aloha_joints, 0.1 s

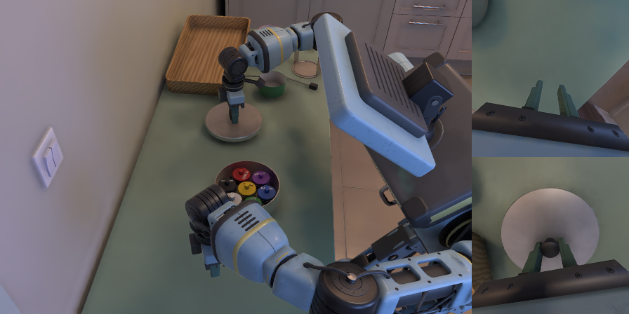R joints 105 92 -80 107 89 -84 15, 394 -539 47, 0 0 -100, 1 100 0, 31. L joints 134 12 -102 76 105 -84 62, 569 37 120, 0 0 -100, 0 100 0, 30. Torso joints 354. Base. Camera 641 610 1049, -15 -69 -71, -98 22 -1
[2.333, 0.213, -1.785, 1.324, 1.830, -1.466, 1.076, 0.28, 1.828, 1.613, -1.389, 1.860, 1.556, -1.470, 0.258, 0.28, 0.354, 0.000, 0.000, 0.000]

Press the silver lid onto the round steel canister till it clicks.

[2.333, 0.213, -1.785, 1.325, 1.830, -1.465, 1.076, 0.28, 1.868, 1.607, -1.317, 1.897, 1.584, -1.578, 0.300, 0.00, 0.354, 0.000, 0.000, 0.000]
